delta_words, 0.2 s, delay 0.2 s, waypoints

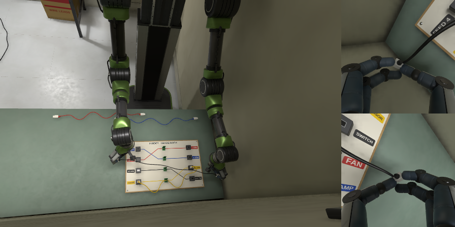R -88 1073 216, -35 85 -40, -67 -53 -52, 2, tips 0 -11 129, 12 14 131, -12 1 127. L 458 1072 151, 32 81 -48, -48 58 65, 2, tips 0 12 130, 12 -14 131, -12 0 127. Base. Camera 1162, 16 89 42, 98 -18 0

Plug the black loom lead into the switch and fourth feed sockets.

R left 6 down 66 tipleft 1 close 2t500510494i500484490m500496498 L right 2 down 72 tipaway 0 close 2t500489493i500517489m500504498 B500500500
